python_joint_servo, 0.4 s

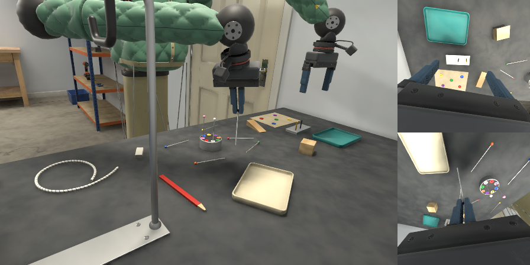R joints 78 30 -82 82 -86 82 -85, 880 -62 153, -11 27 -96, -72 -69 -11, 5. L joints 121 -24 145 95 58 51 134, 836 307 179, 0 0 -100, 0 -100 0, 110. Torso joints 764. Camera 1370 -465 327, -80 47 -37, 48 87 5
right.servo_j([1.362, 0.521, -1.434, 1.423, -1.502, 1.431, -1.480])
right.gripper.move(0.005)
left.servo_j([2.104, -0.412, 2.534, 1.656, 1.017, 0.884, 2.341])
left.gripper.move(0.110)
torso.move(0.764)

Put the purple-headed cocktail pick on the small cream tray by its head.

right.servo_j([1.408, 0.470, -1.503, 1.377, -1.660, 1.416, -1.528])
right.gripper.move(0.000)
left.servo_j([2.059, -0.376, 2.509, 1.588, 1.006, 0.897, 2.350])
